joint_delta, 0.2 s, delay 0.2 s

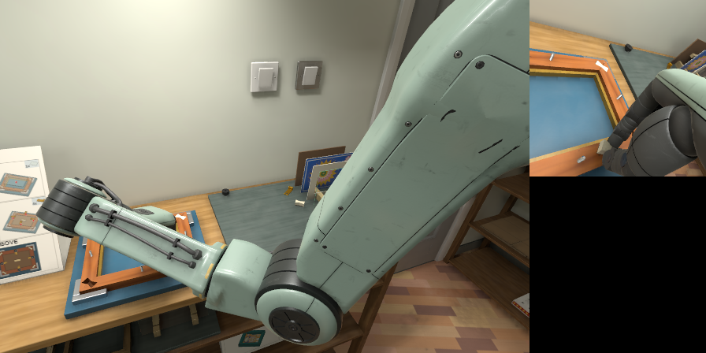R joints -40 12 90 -39 -105 88, 517 202 88, 1 -3 -100, 54 -84 3, 0, tips 19 44 148, 22 66 150, 8 54 76, -13 52 67. Torso joints 815. Base. Camera 6 258 588, 71 -48 -52, -53 -85 5

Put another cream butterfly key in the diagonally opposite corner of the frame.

R432636303529477636500t502513496i502487495m500500500r500500500 B500500500
